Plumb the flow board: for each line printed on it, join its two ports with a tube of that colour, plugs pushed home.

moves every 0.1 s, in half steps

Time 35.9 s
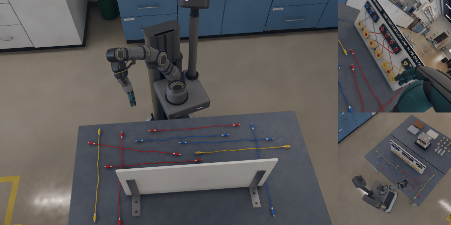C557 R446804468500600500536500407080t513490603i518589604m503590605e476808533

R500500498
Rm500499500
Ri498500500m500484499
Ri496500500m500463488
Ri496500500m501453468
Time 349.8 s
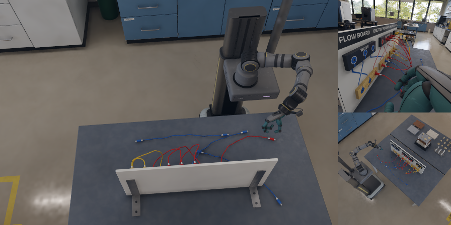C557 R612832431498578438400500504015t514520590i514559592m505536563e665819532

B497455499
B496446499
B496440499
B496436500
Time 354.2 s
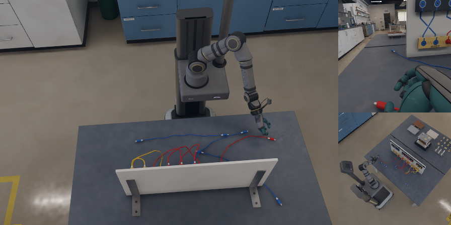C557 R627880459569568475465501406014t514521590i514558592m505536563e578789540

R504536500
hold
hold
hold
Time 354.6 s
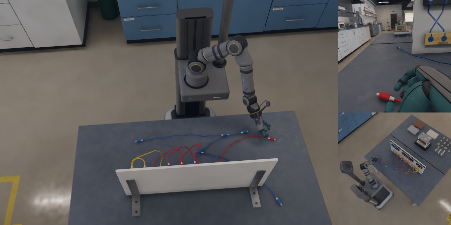C557 R628884460570568478470500404014t514521590i514558592m505536563e579791536

hold
R505508486
R513514475
R521520465e523534487
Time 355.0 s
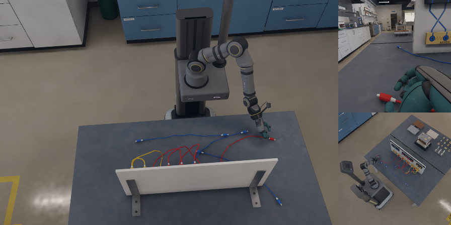C557 R630886457570568478470500404014t514521590i514558592m505536563e580793535

R520524463e523536485
R515530471e523536487
R507534484e519532485
R502532494e514526489
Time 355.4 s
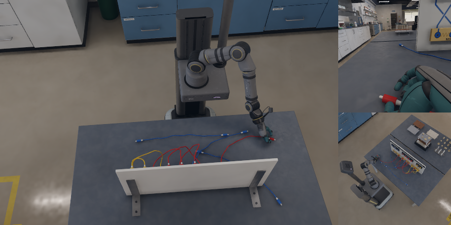C557 R632891453570568479470500404014t514521590i514558592m505536563e583798533

R498526498e510520494
R498516498500502500500e506512496
hold
hold
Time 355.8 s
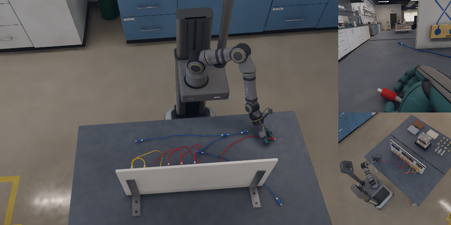C557 R632893453570568478470500405014t514521590i514558592m505536562e585801532

Rt500502500i500497500
Rt500504500i500495500
hold
Rt500503500i500495500
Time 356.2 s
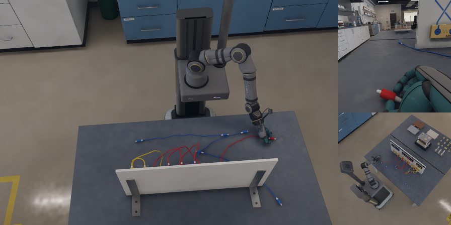C557 R632893453570568478470500405009t514523590i515554592m505536562e585801532

Rt500498500i501495500
Ri501495500
Ri501495500
R498500500i500495500
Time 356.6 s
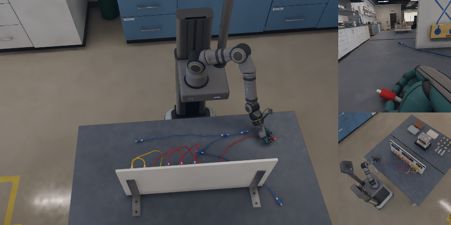C557 R632893453570568478470500405008t515522590i516548592m505536562e585801532

Ri500495500
Ri500495499
Rt500504499i501497498
Rt501510497i502492495m500500498
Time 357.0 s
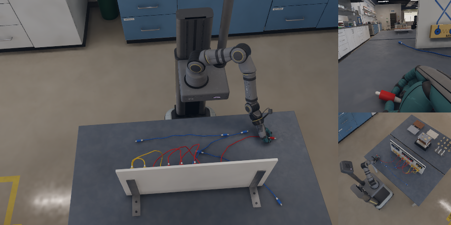C557 R632893453570568478470500405005t515523590i516545592m505536562e585801532

Rt501515494i503488492m500500497
Rt500509496i501491495
R498496498t500507497i500493496m500500497
R498484498i501492496
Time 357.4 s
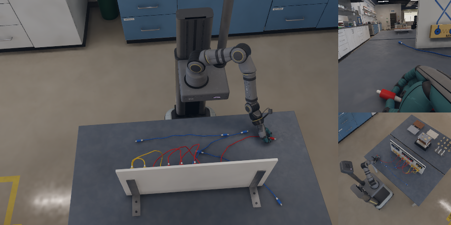C557 R632893453570568478470500405004t515525591i516546592m505537560e585801532

R498468498t500507497m500500497
R498444500
R498430500
R498440500t500508497i502491495m500500497
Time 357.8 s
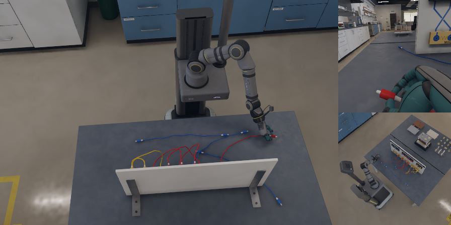C557 R632885453570568478470500405004t515525591i515546592m505537557e582796533

hold
hold
Rm500500498
hold
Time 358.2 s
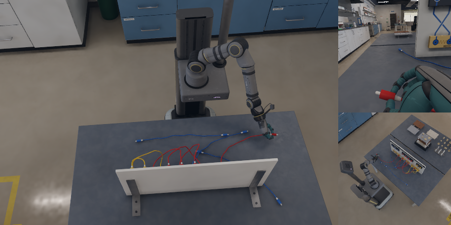C557 R632882453570568478470500405004t514525591i517546593m505537554e580793535

hold
R490472498498500502500m500501499
R478444497494500504500
R457416488488500507500
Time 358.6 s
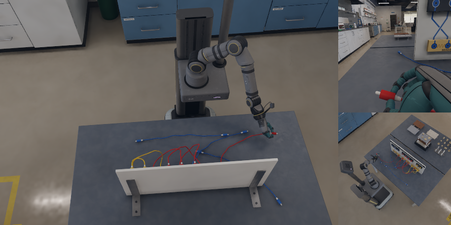C557 R630877453569569477470498405004t514525591i517546593m505538553e579791536

R439400475482502509500
R422398457480510511500e466460537
R411404442481520513500e484478545
R405416430480530511500e506498544
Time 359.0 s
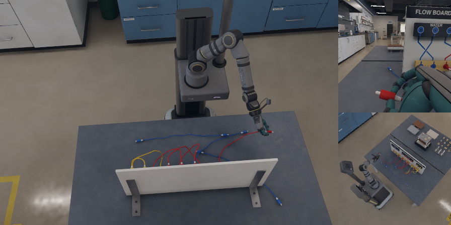C557 R618862446563570466465486407004t514525591i517546593m505538553e573784541

R401426422482536511500t502509496i501489494
R396436416482536507500t502511495i501488493
R394442412482536505500t502512494i502486492
R392448410484536505500t501514492i503485490
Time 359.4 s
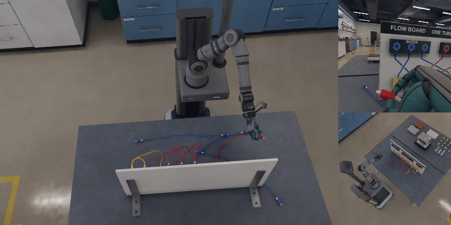C557 R602852433552568448448477418004t515525591i516545593m505538553e576786545

R388454411486536503500t501513494i503487492
R386458413488536501500t501508496i502491494m500500499
R384460413490538498500
R380464417492540496500
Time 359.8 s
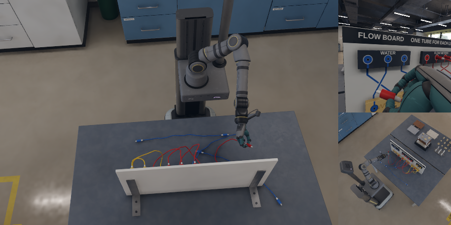C557 R584845418540565435433472431004t515525591i515546593m505538552e580792540

R379464421494540496500
R373464431496544494500t500507497
R369462441498546490500
R368460456503552486500t500508496i502490494
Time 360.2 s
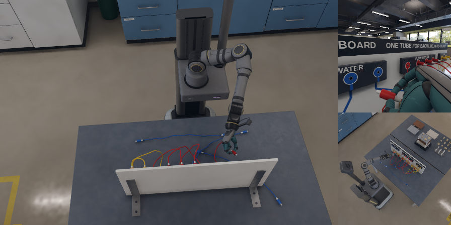C557 R564839407525562426418474450004t515525591i516546593m505538552e587803533

R369460472507558482500
R377464487515562479500
R390468499521566479500
R410478500527564477500
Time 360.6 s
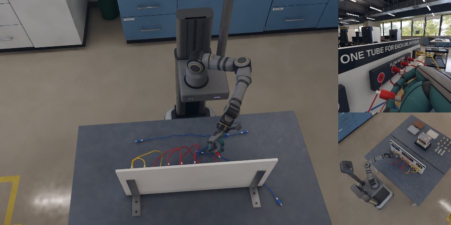C557 R544834404508567426403487478004t514525591i516546593m505538552e588817523

R428488495531562479500
R447500484529552481500
R463508474527540485500t500509496i501489493
R476514463520524489500t501511495i502488492
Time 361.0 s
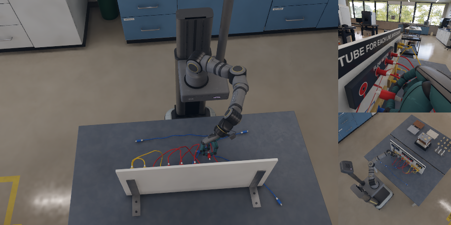C557 R536834402496577437400498504004t514525591i517546593m505538552e581818509

R486518457512512493500t501512494i502486491
R493516466506504496500t502514493i503485490
Rt502515492i504484489
R498504492t501511495i502488492
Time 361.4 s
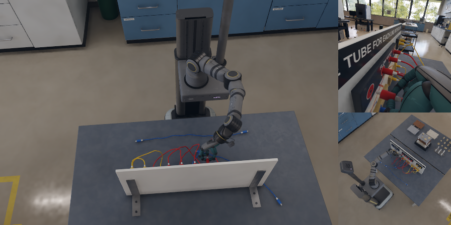C557 R535836397496580440400500508003t514525591i516545592m505538552e573819501

Rt501507497i502491495
hold
hold
Ri502490494
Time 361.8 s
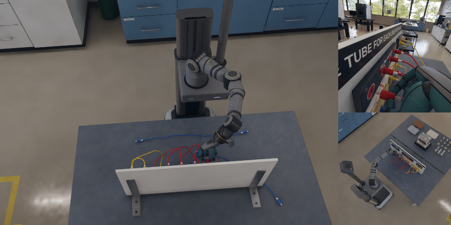C557 R535837397496580440400501507004t514525591i515546593m505538552e573819501

hold
hold
R500498500
hold
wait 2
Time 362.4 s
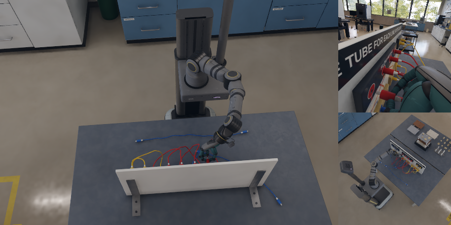C557 R535836397496580440400501507004t514525591i516546593m505538552e573819501

R498496496502498500500
R498496492502494500500
R497496488
R499498488
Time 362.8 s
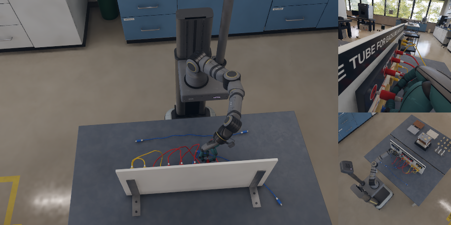C557 R535836396497580440400500505004t514525591i516546593m505538552e572818501

R499498488
R499498488498502500500
hold
R500500494t500508496i502489493
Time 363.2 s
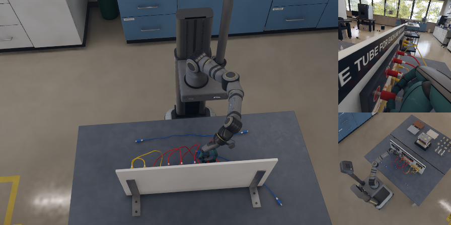C557 R535836394497580440400500506004t513525591i516546593m505538552e570818499

Rt501510495i502488492m500500501
Rt502511495i503487491
Rt502513494i502486490
Rt503514493i503484489
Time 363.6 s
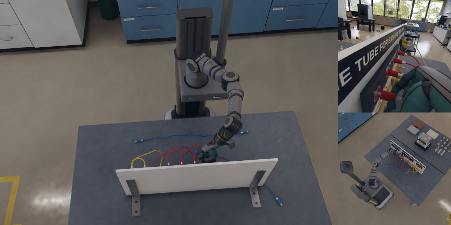C557 R535836394497580440400500506003t513526591i516545592m505538553e570818499

Rt503516492i504483488
Rt503516491
R500500496498502500500t505525484i506477479
R502502492496504500500t506529478i507473472
R502502490494506500500
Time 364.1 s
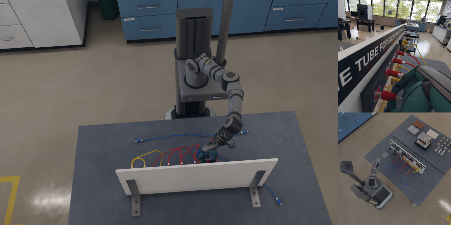C557 R535836394496579439400500507003t512526590i516545592m505538553e570819499

R503502486492506498500t507529478
R505500486492508498500i507472471
R505500484492508498500
R505502484494506500500
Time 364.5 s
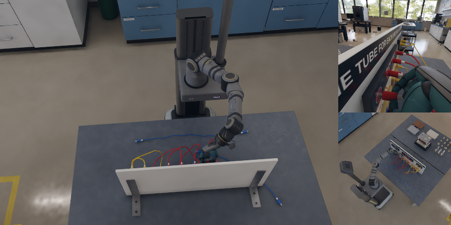C557 R535836393494577436401501511001t510528590i516547592m505538553e570820498

Rt510528478i508471472
hold
hold
hold
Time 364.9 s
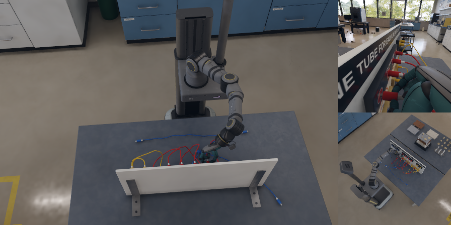C557 R536836393492576435401501513001t509529590i515547592m505538553e569820498

R507502486498500500500
R509502484496502500500
R509502482496504500500
R511502480498504500500
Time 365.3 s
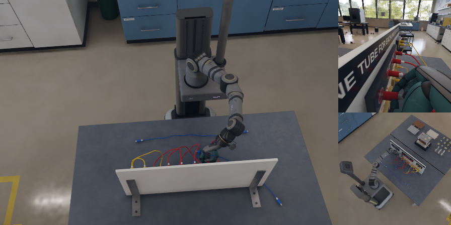C557 R536836393491575434401501515001t509529589i515547592m505538553e569821497

R509502478
R511502478
R509502478
hold
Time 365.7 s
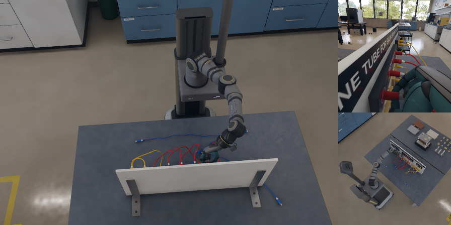C557 R536836391490575434401501516000t508530589i515548592m505539552e566821495

hold
hold
hold
R502498496500490500500
R494498506500484500500t511526480i508471473
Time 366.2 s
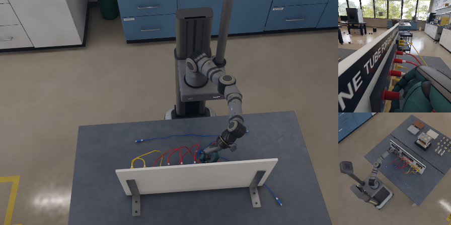C557 R536836391491575434401502516000t508530589i515548592m505539552e566821495

R494498508500484500500t509519487i506476481m500500502
R494496508t506504497i501494495m500499506
Rt505492501i499509499m500498507
R498496504t505490502i499512499m500499505
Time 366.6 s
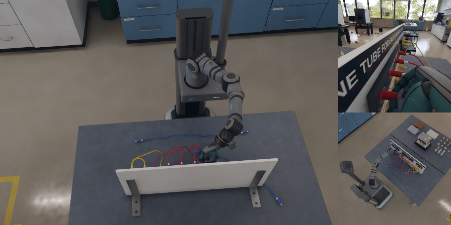C557 R536836392495575434400502509003t511527590i515550592m505537557e571820499

Rt504490502i499512499m500500504
Rt501495500i499506500m500501506
Rt500500499i500501500m500500504
R498498502m500500503
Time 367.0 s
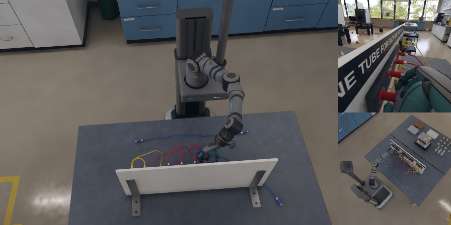C557 R536835392495575434400501509017t515519591i514560591m505536562e571820499

R497488512
R497472524
R496450544
R494436556m500500499e532472541
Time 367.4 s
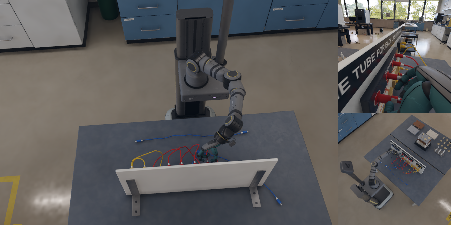C557 R536832395495575434400501509015t515520590i514559591m505536564e573818502

R494448548
R495468530
hold
hold
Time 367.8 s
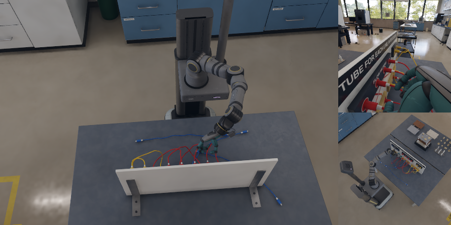C557 R535826401495575434400502508015t514520590i514559591m505536563e577815506

hold
hold
R493492514
R485482533
R478472553
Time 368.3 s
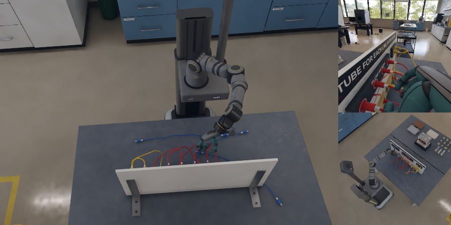C557 R535825403495575434400501509015t514520590i514559591m505536563e578814508

R475466567
R475466569
R475468565
R482478545
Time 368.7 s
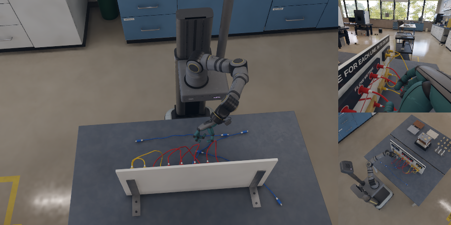C557 R531819414496575434400502508015t514520590i514559591m505536563e582810516

hold
hold
R496498502
hold
hold
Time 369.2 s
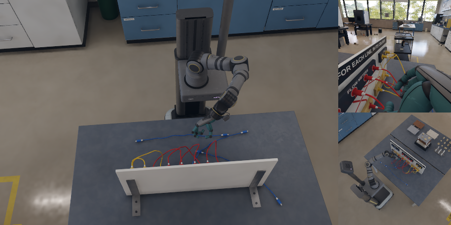C557 R530818417495575434400501509015t514520590i514559591m505536563e583809518

R498500500 B500501500
B500506500
B501516500
B502529500
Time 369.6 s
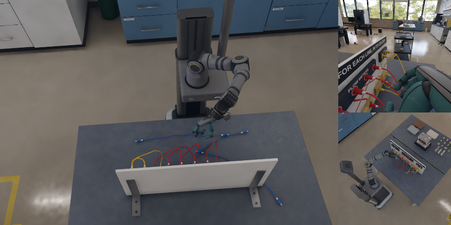C557 R532818417496575434400502509015t514520590i514559591m505536563e586809518

B503540500
B504550500
B504557500
B504563500
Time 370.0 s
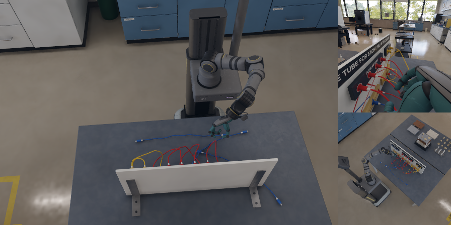C557 R552818417495575434400502509015t514520590i514559591m505536563e606809518

B504566501
B505567501
B505565500
B504561500
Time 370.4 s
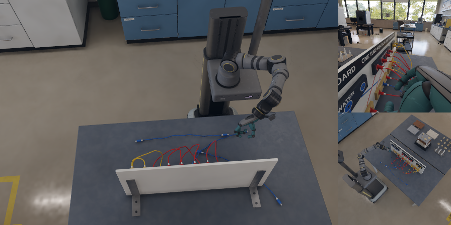C557 R581818416495575434400501508015t514520590i514559591m505536563e634809517

B503555500
B503547500
B503537500
B502526500
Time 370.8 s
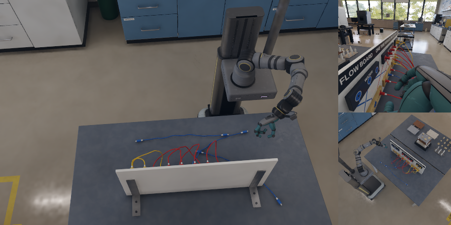C557 R602818416495575434400501508015t514520590i514559591m505536563e654809517

B501514500
hold
hold
hold
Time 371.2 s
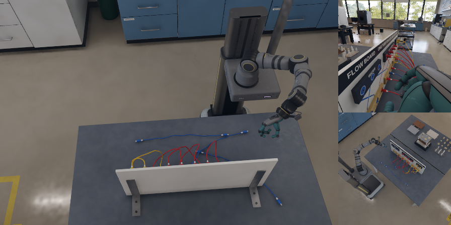C557 R605818416495575434400502509015t514520590i514559591m505536563e658809517

hold
hold
hold
hold
R493498518506488498500
